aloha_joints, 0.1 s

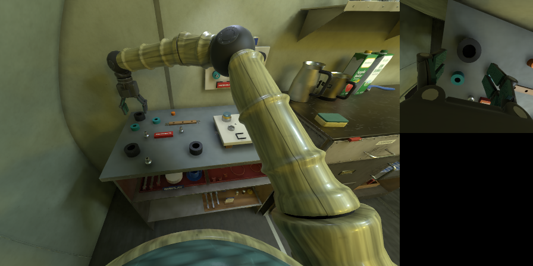R joints 120 -4 62 66 -50 -79 58, 797 240 71, 0 0 -100, 1 -100 0, 87. Torso joints 398. Base. Head -8 40. Camera 134 -12 436, 76 -11 -64, -14 -99 0
[2.100, -0.073, 1.088, 1.153, -0.868, -1.374, 1.015, 0.78, 0.398, 0.000, 0.000, 0.000, -0.138, 0.700]

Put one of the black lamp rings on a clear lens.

[2.095, -0.076, 1.086, 1.143, -0.868, -1.375, 1.009, 0.78, 0.398, 0.000, 0.000, 0.000, -0.139, 0.699]
